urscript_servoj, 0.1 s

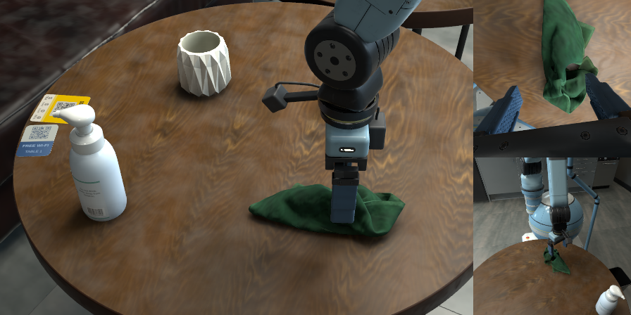R joints -101 44 -5 112 10 24 152, 94 590 717, 0 0 -100, 90 43 0, 90. Camera -495 353 1360, 60 41 -68, 52 -85 -6
servoj([-1.7565, 0.7709, -0.0957, 1.9597, 0.1698, 0.4189, 2.6545])
rq_move(11)

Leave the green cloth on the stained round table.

servoj([-1.7774, 0.6723, -0.1208, 1.9938, 0.1644, 0.4880, 2.6584])
rq_move(1)
